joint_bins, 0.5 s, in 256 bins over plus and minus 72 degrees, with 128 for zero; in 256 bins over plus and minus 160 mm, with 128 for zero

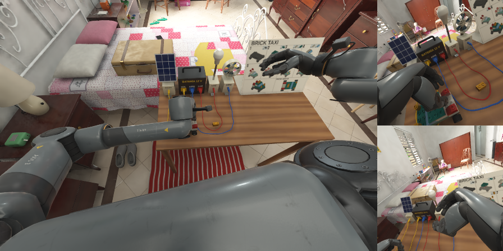R joints 49 133 -87 125 31 28 125, 467 -393 320, 25 77 -59, 95 -32 -1, 24, tips 17 27 123, 25 67 125, 6 67 124, -13 40 67. L joints 53 29 -79 114 20 -76 97, 461 -120 117, -6 -23 -97, -99 12 3, 28, tips 17 -25 123, 26 -69 125, 6 -70 125, -13 -40 67. Torso joints 675. Camera 115 -15 634, 49 -11 -86, -22 -97 0

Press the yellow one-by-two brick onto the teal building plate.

128 129 128 129 128 128 128 65 128 128 128 128 128 128 128 128 128 128 128 128 139 90 118 93 128 115 135 76 128 128 128 128 128 128 128 128 128 128 128 128 127
